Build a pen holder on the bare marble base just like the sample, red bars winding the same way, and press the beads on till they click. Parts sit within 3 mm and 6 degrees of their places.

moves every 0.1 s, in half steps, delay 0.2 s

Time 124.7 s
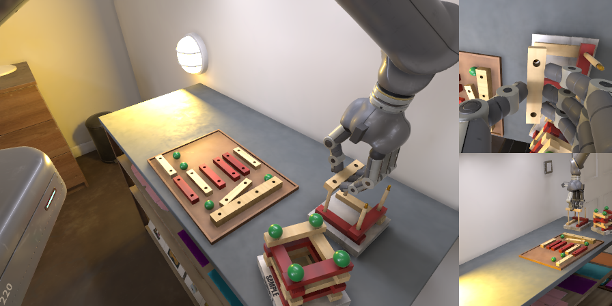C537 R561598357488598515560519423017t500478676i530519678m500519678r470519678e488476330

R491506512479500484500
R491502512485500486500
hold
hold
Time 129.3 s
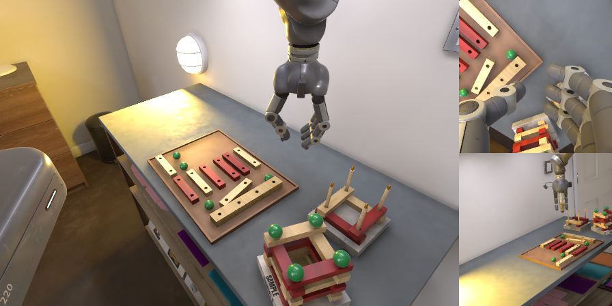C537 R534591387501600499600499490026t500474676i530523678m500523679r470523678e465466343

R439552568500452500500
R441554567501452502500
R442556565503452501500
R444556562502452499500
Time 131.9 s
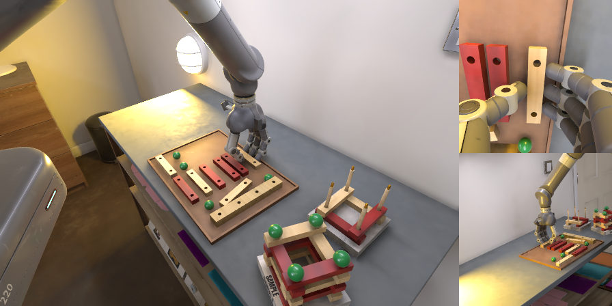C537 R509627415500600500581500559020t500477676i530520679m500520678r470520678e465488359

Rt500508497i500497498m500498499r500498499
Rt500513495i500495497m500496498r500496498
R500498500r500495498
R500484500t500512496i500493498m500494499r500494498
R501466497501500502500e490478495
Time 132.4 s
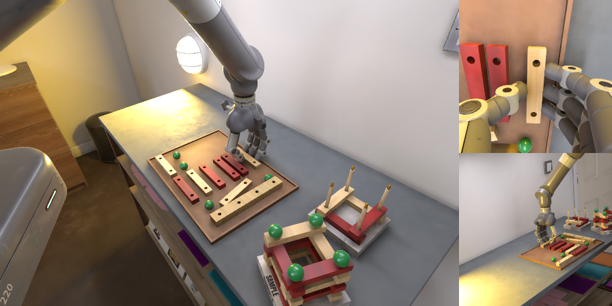C537 R509627415500600500581500559018t500479676i530519678m500519678r470519678e465488359

R511452488499500503500r500493498e495470487
R519448476497500503500m500494498
R536444458498500505500
R551444440496500506500
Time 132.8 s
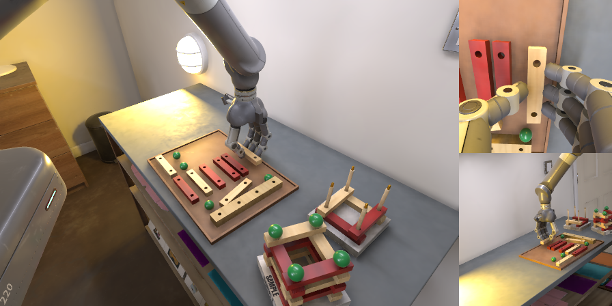C537 R510619413499600499581501559017t500479676i530519678m500519678r470519678e465482356

R558448431496500506500
R561454427496498506500
R563458427496498506500
R563460425496500506500
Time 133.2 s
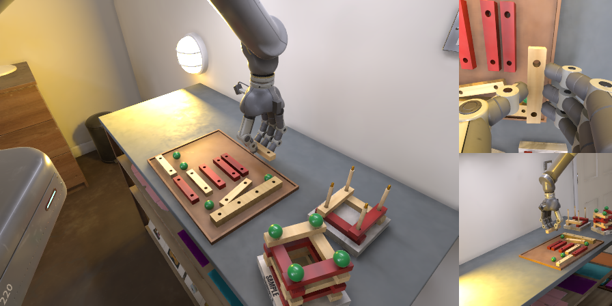C537 R521607400496600497581505559017t500479676i530519678m500519678r470519678e471475347

R564462424495500504500
R564466424495500504500
R564468424496500506500
R566470424496498506500
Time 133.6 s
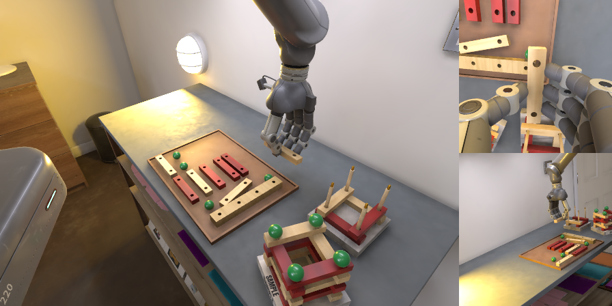C537 R535598384492600494580509559017t500479676i530519678m500519678r470519678e477471338

R566474422496498506500
R566480422496500506500
R564488424495500504500
R559498428495500504500
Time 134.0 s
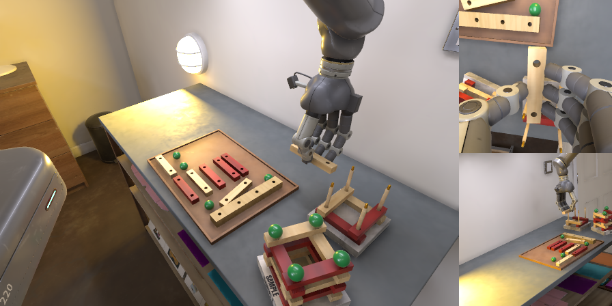C537 R549592366488599492579515560017t500479676i530519678m500519678r470519678e485473330

R543510449497500503500
R524518472499500503500
R509514488
hold
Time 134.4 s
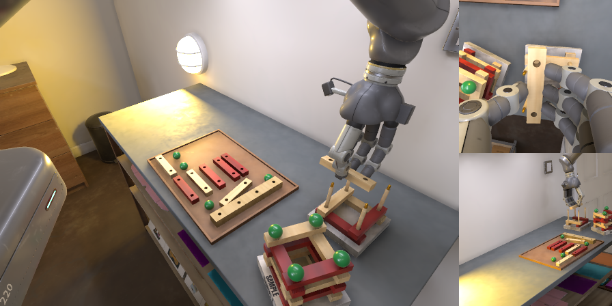C537 R561593353485598489578518559017t500479676i530519678m500519678r470519678e492478326

R500500500
hold
hold
hold
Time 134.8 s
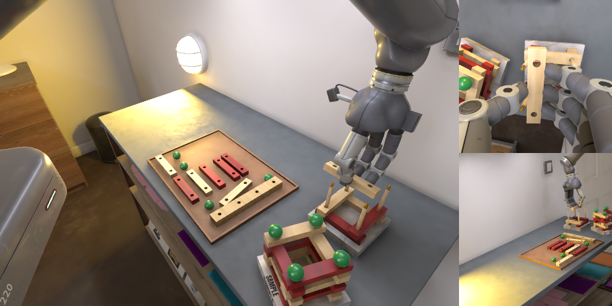C537 R561594352485598489578519559017t500479676i530519678m500519678r470519678e492479326

R495490487492500488500
R491484474486500477500
R482486474486500471500
R481494481489498470500
R485500488495498479500
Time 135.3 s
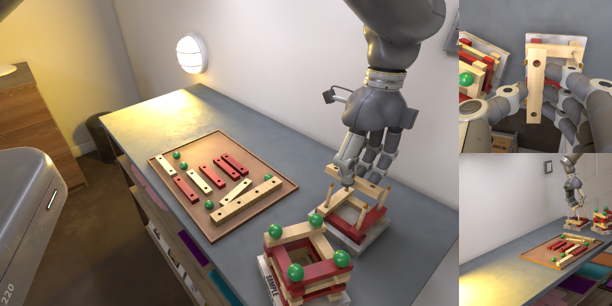C537 R560592349496598483580514558017t500479676i530519678m500519678r470519678e484470329

R491504493500498489500
R498510494502500495500
R499512498
R496512501
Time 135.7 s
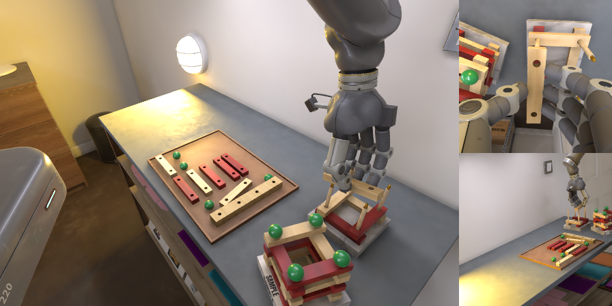C537 R558592346509598480581504559017t500479676i530519678m500519678r470519678e479465330

R495508504500498500500
R498506505
R498506507
R498508505
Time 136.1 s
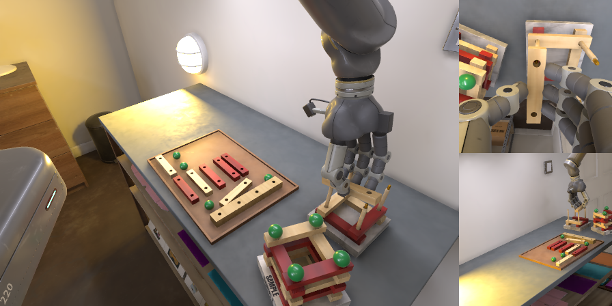C537 R557595346510598481580504559017t500479676i530519678m500519678r470519678e479466330

R499508503
R501506496497500499500
R504502492
R502500493503500501500
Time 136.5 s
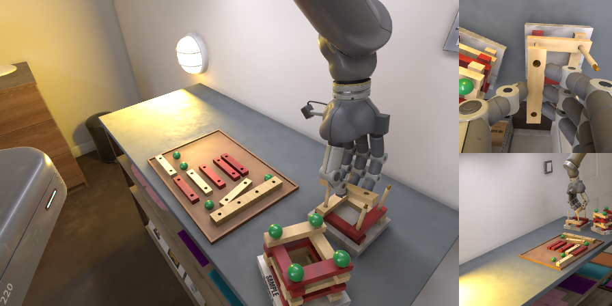C537 R557596347510598480580504559017t500479676i530519678m500519678r470519678e479467332

R502500495504500505500
R506502498504500511500
R506506500503502520500
R506506498503504520500
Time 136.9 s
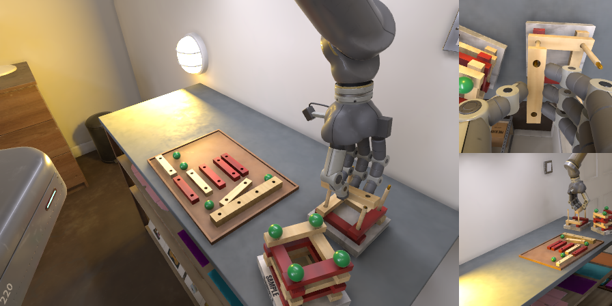C537 R558597346508598481580505559017t500479676i530519678m500519678r470519678e482468329

R504504501502502516500
R504502501503500514500
R508504504504500511500
R508506499506500511500
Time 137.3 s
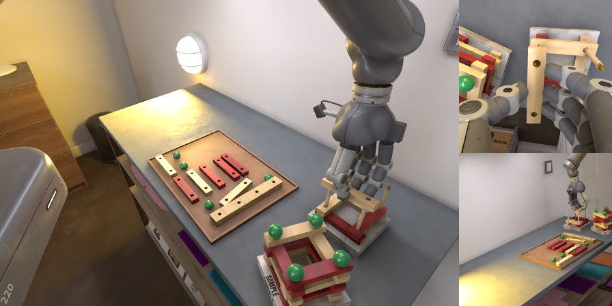C537 R559598346494598483580515558017t500479676i530519678m500519678r470519678e488474327

R503506497510500509500
R495504493516500497500
R488504491519500483500e476448474
R490500491514500485500
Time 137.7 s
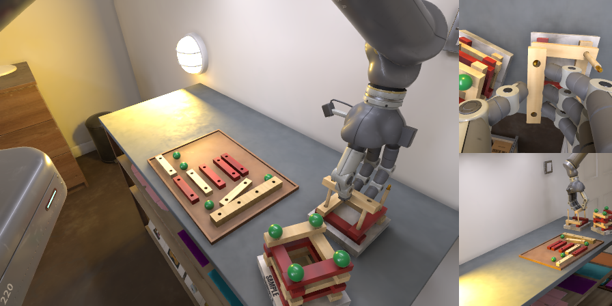C537 R560599346487599489579517559017t500479676i530519678m500519678r470519678e491475323

hold
hold
hold
hold
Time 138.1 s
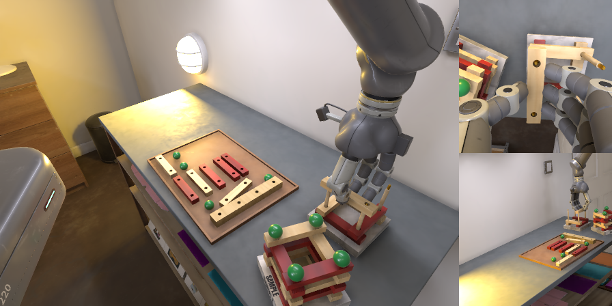C537 R558599345496600496579506561017t500479676i530519678m500519678r470519678e488470321

Rt500511496r500493497
R498504501502502495500
R497512499508502487500
R497518497508500487500
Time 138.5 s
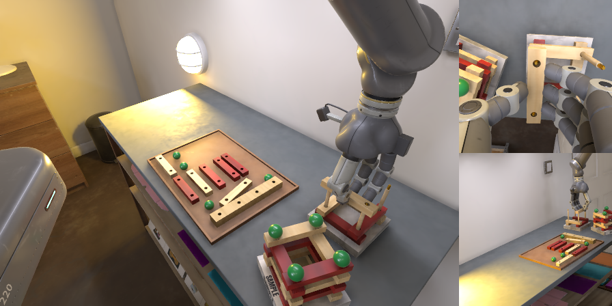C537 R558600345496600497580505560017t500479676i530519678m500519678r470519678e488469321

R497526497504500494500
R500538500
R501550502501500502500
R500548500
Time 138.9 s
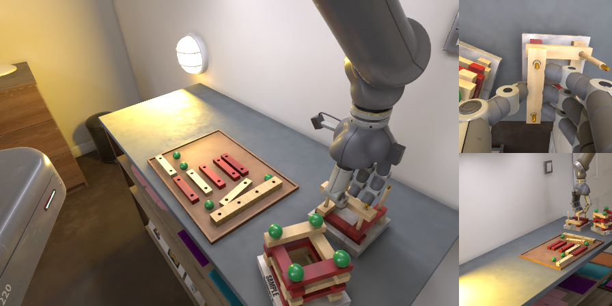C537 R558605345503600501580497560017t500479676i530519678m500519678r470519678e488469320

R499536498
R499520498500500500500
hold
hold
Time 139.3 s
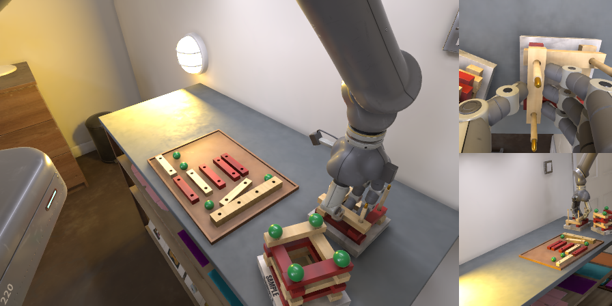C537 R558614345501600501580498560017t500479676i530519678m500519678r470519678e492474321

hold
Rt500507498i500496499m500496499r500495499
Rt500502500i500499500m500499500r500499500
Rt500499500i500501500m500501500r500501500
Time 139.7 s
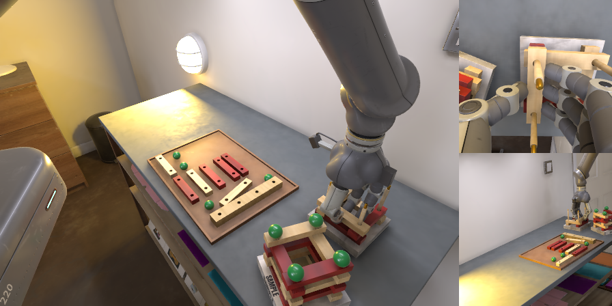C537 R558614345501600501580498560017t500478676i530519678m500519678r470519678e492474321

Rt500498500i500502500m500502500r500502500
Rt500497500i500503500m500503500r500503500
hold
Ri500502500
hold
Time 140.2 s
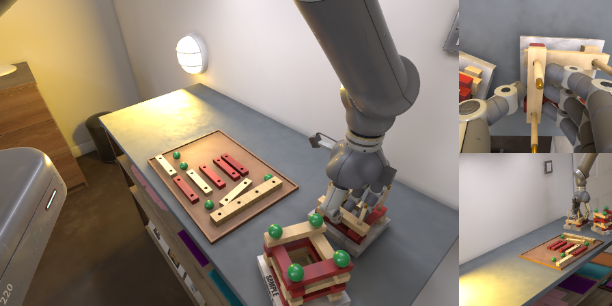C537 R558614345501600501580498560025t500475676i530523679m500522678r470523678e492474321

R500494500
R500480500
R500458500
R500430500
R499418503
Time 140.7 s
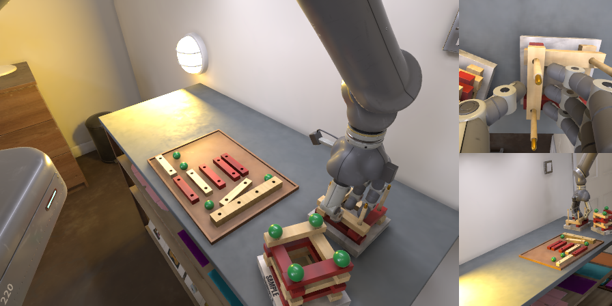C537 R558609345502600501580498560025t500474676i530523679m500523678r470523678e490471320

R491430510
R478452523
R462472543
R445486562
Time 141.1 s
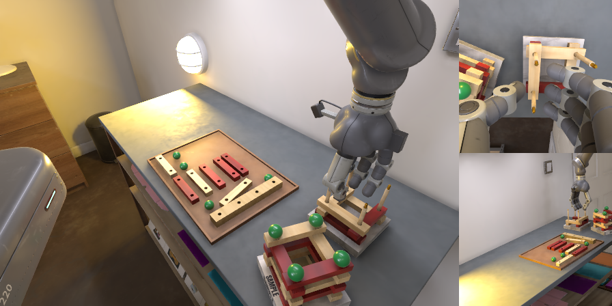C537 R556594347502600501580498560025t500474676i530523679m500523678r470523678e483463319

R434500572499500503500
R429512576
R430522578
R430524578500502500500
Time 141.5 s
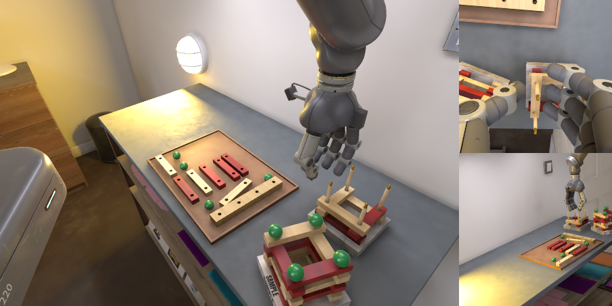C537 R542594362501600501580499560025t500474676i530523679m500523678r470523678e476460325

R430528578
R429530576
R431532575
R431532575
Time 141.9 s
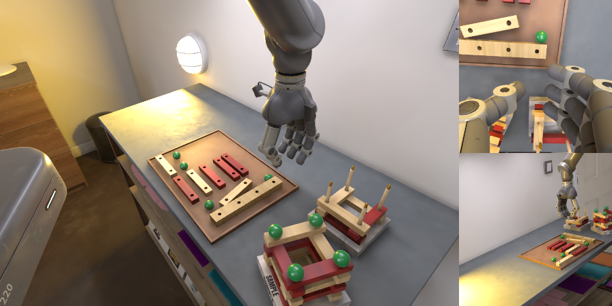C537 R527600380501600500581499559025t500474676i530523679m500523678r470523678e470462335

R432534577500500500500
R433536575
R432538573501502502500
R439534568
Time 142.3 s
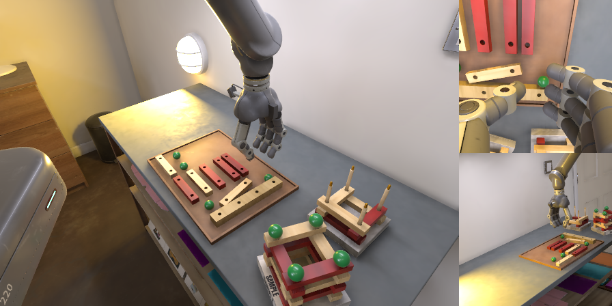C537 R512608397501600500581500559025t500474676i530523679m500523678r470523678e464468346

R453526553500500500500e471526538
R468518535
R484508516
hold
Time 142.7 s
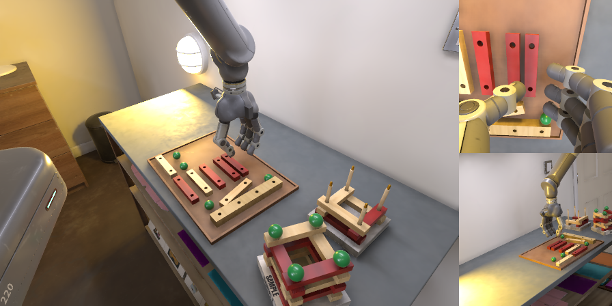C537 R501614409500600499581500558025t500474676i530523679m500523678r470523678e458474355

hold
hold
R501510502504500494500
R503522503509500490500
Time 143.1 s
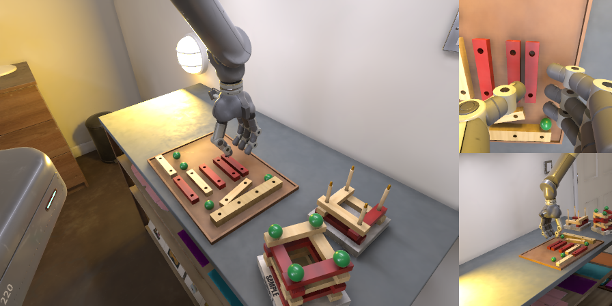C537 R500614409500600500581500558025t500474676i530523679m500523678r470523678e458474355

R503530501511500488500
R502534499509500488500
R500528500506500492500
R501518502
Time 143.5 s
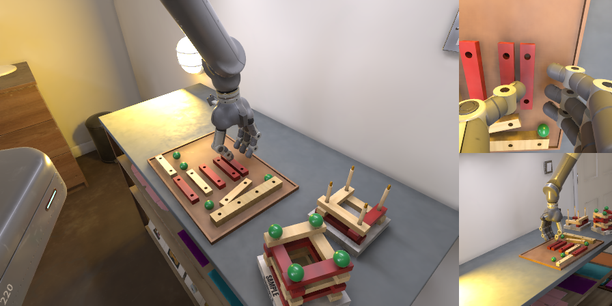C537 R501620410508599506581490558025t500474676i530523679m500523678r470523678e457475356

R508508504
R513502508
R517502511
R517500511t500501499i500500499
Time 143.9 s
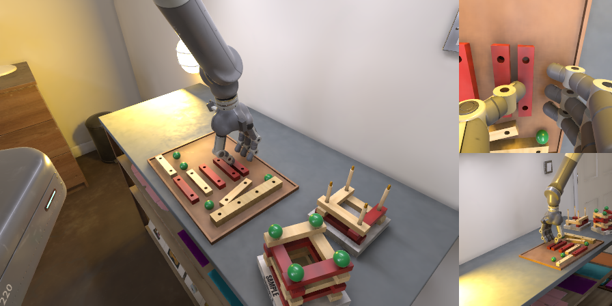C537 R502623411510599507581488558025t500474676i530523679m500523678r470523678e457477357

R512496509499500503500
R505494502496500506500
R494498496494500508500
R486508490493500509500
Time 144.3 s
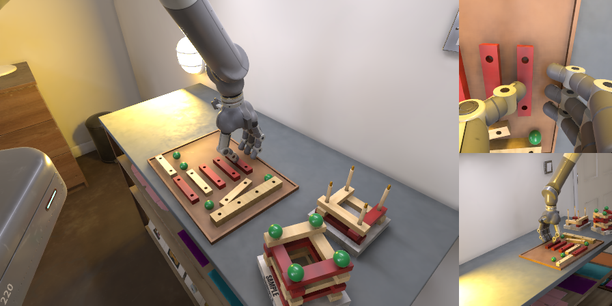C537 R505622412507600505581491558024t500475676i530523678m500523678r470523678e459479357

R489516493493500509500
R495518498494500508500
R499516498
R502512499
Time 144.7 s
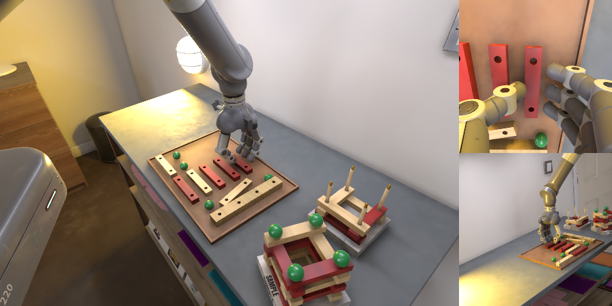C537 R503625411501600500581499558024t500475675i530523678m500523678r470523678e461482358

R502506499
hold
hold
hold
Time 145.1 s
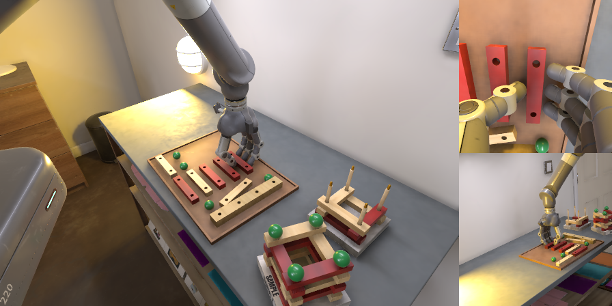C537 R503627411500600500581500558024t500475675i530523678m500523678r470523678e462484359

Rt500504501i500496501m500494500r500494500
Ri500496501
Rt500504500i500495500m500494500r500494500
Rt500500499i500493499m500500499r500499499
Rt500504499i500497499m500497499r500497499
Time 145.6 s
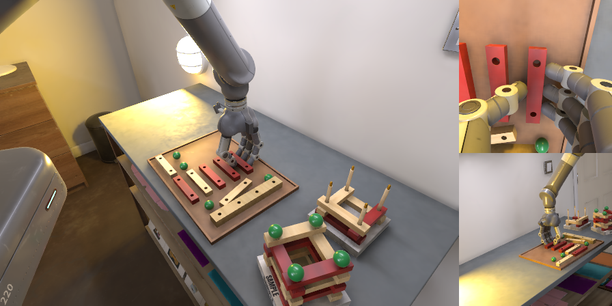C537 R503626411500600500581500558019t500477677i530520679m500519679r470519679e462483359

Rt500509497i500497498m500495498r500495498
Rt500514495i500496498m500493498r500493498
Rt500514495i500494498
R500492500r500493498
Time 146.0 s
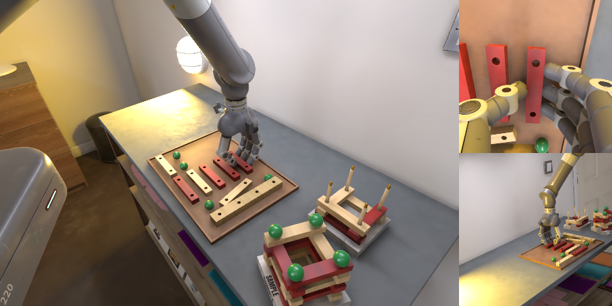C537 R503627411500600500581500558018t500478676i530519678m500518678r470518678e462483359

R500476500m500493498
R503458497499498503500
R512446492
R528442482499500503500
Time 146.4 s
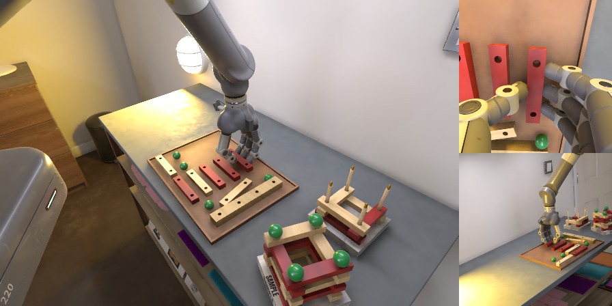C537 R503622411500600500581500559017t500478676i530519678m500519678r470518679e462480357

R546440473497500503500
R559444464496500506500
R571448456496500506500
R579454453496500506500
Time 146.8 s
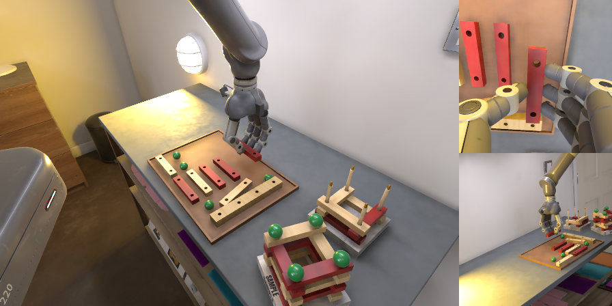C537 R512609405497600498581503559017t500478676i530519678m500518678r470518679e465474351

R580458451496498506500
R580464451
R582468450497500503500
R583470447496500506500
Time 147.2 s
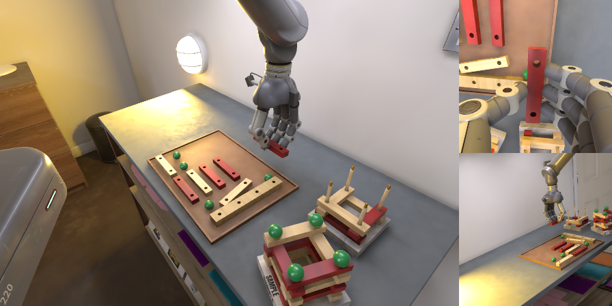C537 R529599394494600496580507560017t500478676i530519678m500518678r470518679e473473343

R584474449496500506500
R584476449495500504500
R583478447497500503500
R585482447497498503500
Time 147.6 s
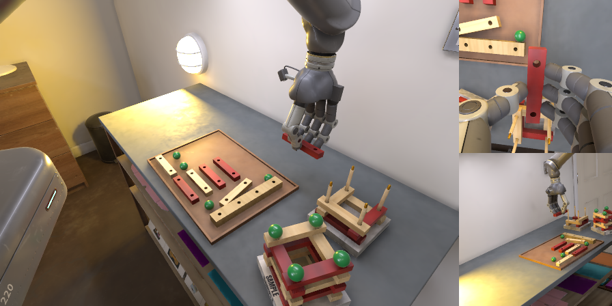C537 R548593383490599493580512559017t500478676i530519678m500519678r470518679e483478338

R587488446495498504500
R586494449496500506500
R582502450
R566512460499500503500
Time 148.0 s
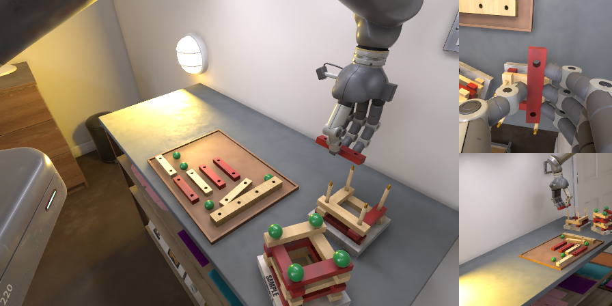C537 R567590371486599490579517559017t500478676i530519678m500519678r470518679e494490333

R542520475
R519520489498500501500
R505510496
hold
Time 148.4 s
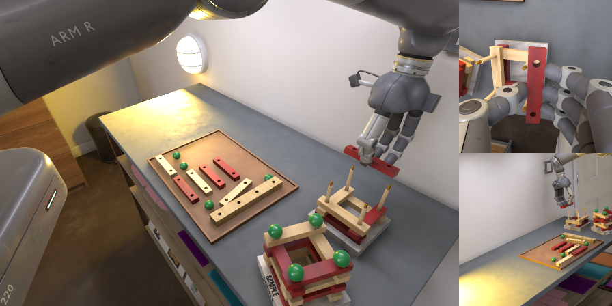C537 R577594365485598489578519559017t500478676i530519678m500519678r470518679e501504330

hold
hold
hold
R496492489493498487500
R492486477488496477500
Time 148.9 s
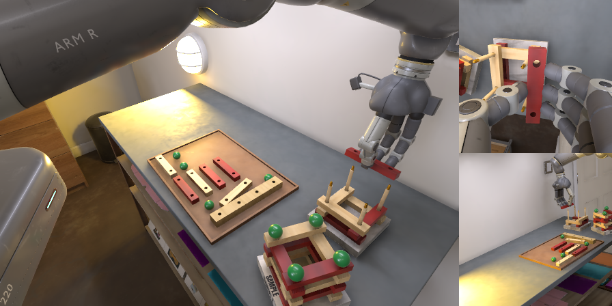C537 R577594364485598489578519559017t500478676i530519678m500519678r470518679e501504330

R482484479486496471500
R479492484487496470500
R485500488495496479500
R490504491502498489500
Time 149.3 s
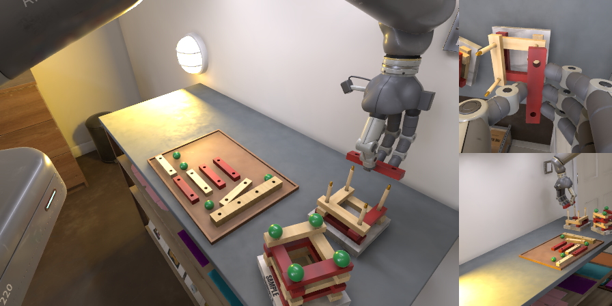C537 R575592360502598480579511560017t500478676i530519678m500519678r470518679e490485334

R498508494
R500510500
R499510503
R498508501t500512496r500492497
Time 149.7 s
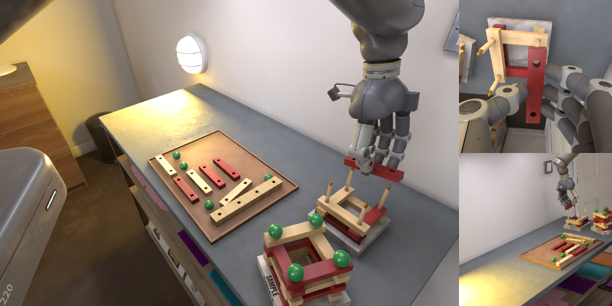C537 R574593359509598481579504561017t500478676i530519678m500519678r470518679e488481334

R498508501
R499508504
R498508505499500498500
R499508503
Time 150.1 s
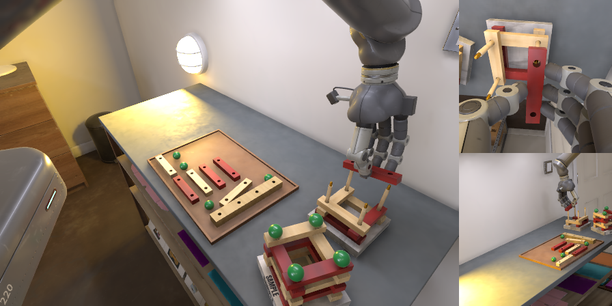C537 R573595359509598481579504561017t500478676i530519678m500518678r470518678e488482334

R502504495
R506502487
R505500490
R502500495503500503500
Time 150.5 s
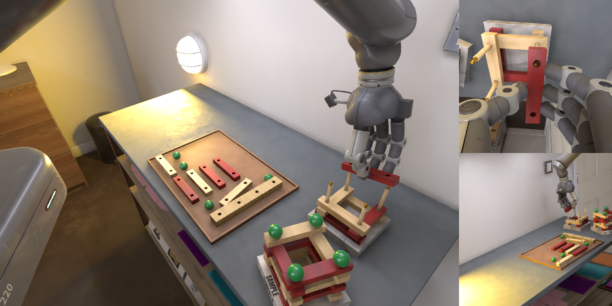C537 R574597359510598480579504561017t500478676i530519678m500518678r470518678e488482335

R504502499504500511500
R506504498503502520500
R504506501501502521500
R503506503500502517500
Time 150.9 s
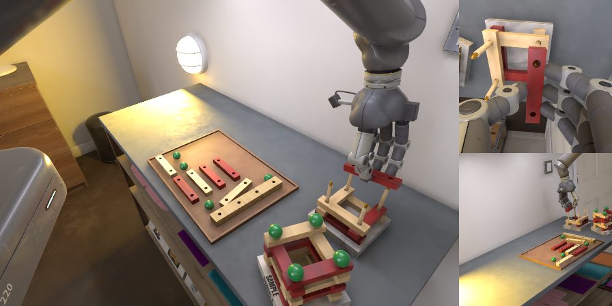C537 R574597358504598482579507561017t500478676i530519678m500518678r470518678e492486332

R504504505503502514500
R508504504504502511500
R506504500506500511500
R503504497510500509500
